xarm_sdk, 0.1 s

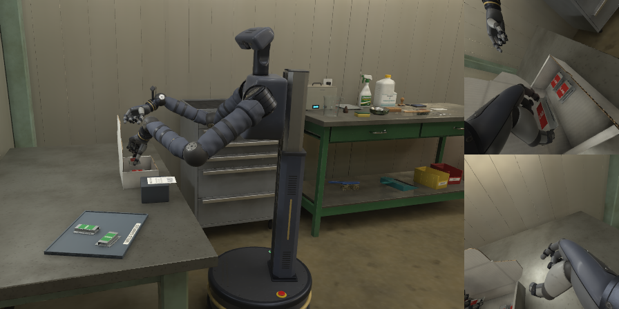R 676 -253 225, 13 81 -57, 99 -15 0, 36, tips 15 12 125, 15 82 125, 6 44 75, -10 40 66, -21 39 60. L 608 44 109, 39 11 -91, -29 96 -1, 42, tips 15 -8 124, 15 -86 125, 6 -45 63, -10 -42 56, -22 -42 51. Base. Camera 248 1751 632, -5 -96 -27, -100 4 3
right.set_servo_cartesian([676.3, -253.3, 224.6, 179.8, -55.1, 81.4])
right.set_gripper_position(318)
right.move_thumb(15.3, 11.7, 124.5)
right.move_index(15.4, 81.5, 125.3)
right.move_middle(5.9, 43.8, 74.7)
right.move_ring(-9.7, 40.2, 65.9)
right.move_little(-21.4, 38.9, 59.9)
left.set_servo_cartesian([608.0, 44.3, 108.7, -179.6, 24.0, -163.0])
left.set_gripper_position(372)
left.move_thumb(15.0, -8.5, 124.2)
left.move_index(15.1, -86.4, 125.5)
left.move_middle(6.2, -44.7, 63.0)
left.move_ring(-10.1, -42.3, 56.3)
left.move_little(-22.0, -41.8, 51.2)
base.move(0.0, 0.0, 0.0)

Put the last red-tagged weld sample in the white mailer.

right.set_servo_cartesian([676.4, -253.3, 224.4, 179.9, -55.1, 81.4])
right.set_gripper_position(320)
right.move_thumb(15.3, 11.2, 124.5)
right.move_index(15.4, 81.7, 125.4)
right.move_middle(6.0, 43.8, 74.8)
right.move_ring(-9.7, 40.2, 65.7)
right.move_little(-21.3, 38.7, 59.3)
left.set_servo_cartesian([618.7, 45.4, 72.9, -179.7, 24.1, -163.0])
left.set_gripper_position(239)
left.move_thumb(15.1, -25.8, 123.4)
left.move_index(16.1, -68.1, 124.6)
left.move_middle(6.2, -44.7, 62.9)
left.move_ring(-10.4, -42.1, 56.4)
left.move_little(-21.6, -41.9, 51.3)
